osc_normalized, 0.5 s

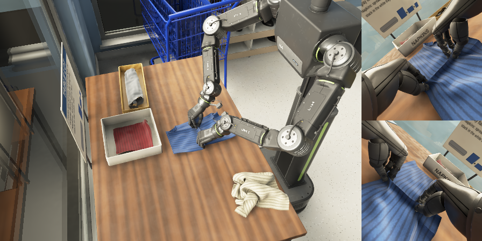R 492 -60 816, 1 16 -99, 98 19 4, 2, tips 13 29 105, 18 41 105, 5 46 106, -11 39 103, -24 40 91. L 489 42 815, 1 -16 -99, -97 23 -4, 0, tips 13 -30 105, 18 -41 105, 2 -43 105, -11 -39 102, -23 -40 92. Base. Camera 784 853 1906, -16 -66 -74, -96 26 -3

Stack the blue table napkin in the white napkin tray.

[0.004, 0.002, 0.080, 0.000, 0.000, 0.000, 1.00, -0.008, -0.034, 0.028, 0.007, 0.023, 0.012, 0.000, 0.000, 0.000, 0.000, 0.000, 0.000, 0.000, 0.000, 0.000, -0.001, 0.002, 0.083, 0.000, 0.000, 0.000, 1.00, -0.005, 0.025, 0.030, 0.000, -0.014, 0.005, 0.000, 0.000, 0.000, 0.000, 0.000, 0.000, 0.000, 0.000, 0.000, 0.000, 0.000, 0.000]
